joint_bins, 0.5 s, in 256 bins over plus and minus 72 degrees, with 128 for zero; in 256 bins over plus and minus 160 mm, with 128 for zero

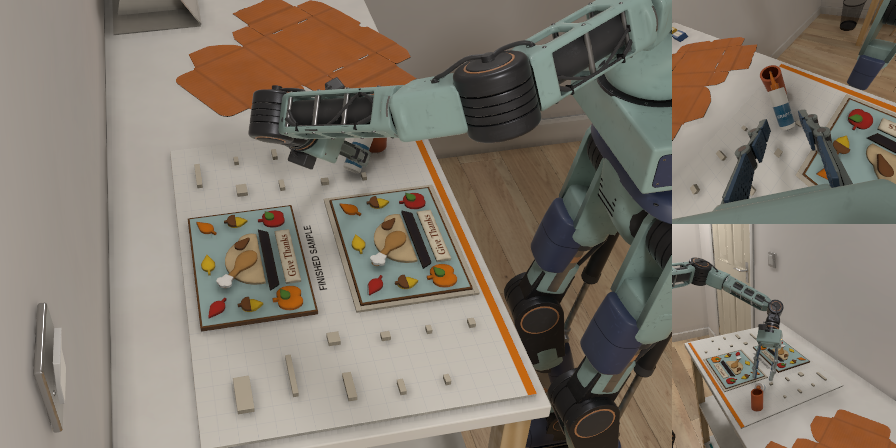R joints -35 90 -67 82 37 71 105, 453 -177 70, -49 -54 -69, -74 67 0, 52. Torso joints 440. Base. Camera 711 1060 1018, -14 -74 -66, -98 20 -1

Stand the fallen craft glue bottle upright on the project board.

128 129 130 132 129 122 126 96 128 128 128 128
